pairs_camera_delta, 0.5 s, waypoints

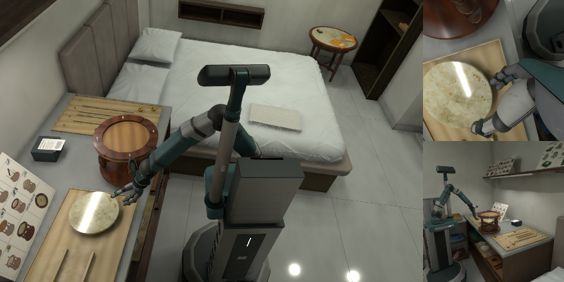R -396 251 1288, -86 50 5, 31 45 84, 75, tips 15 2 124, 24 92 126, 6 92 125. Base. Camera 2048, 11 -70 -71

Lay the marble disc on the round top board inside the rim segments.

position x=-17 y=+25 z=+9 rotation rx=-1.9 ry=+2.8 rz=+1.1 thumb thumb_x=+0 thumb_y=+0 thumb_z=+0 index index_x=+0 index_y=-1 index_z=+0 middle middle_x=+0 middle_y=+0 middle_z=+0 | base forward=+0 left=+0 turn_left=+0.0
